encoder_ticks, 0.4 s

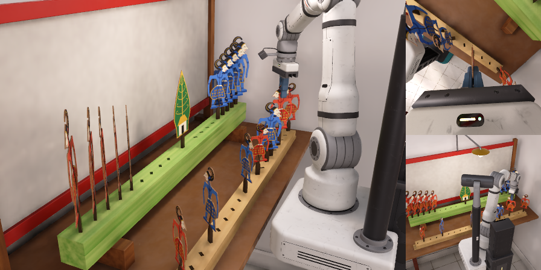R joints 54 7 112 1 61 -98, 313 -345 1040, 0 1 -100, 69 -73 0, 2. Torso joints 447. Base. Camera -90 1073 1468, 42 -82 -38, -89 -46 0
2663,2128,3321,2054,2746,938,2,447,0,0,2048

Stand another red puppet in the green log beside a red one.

2611,2059,3282,2054,2853,932,0,447,0,0,2048
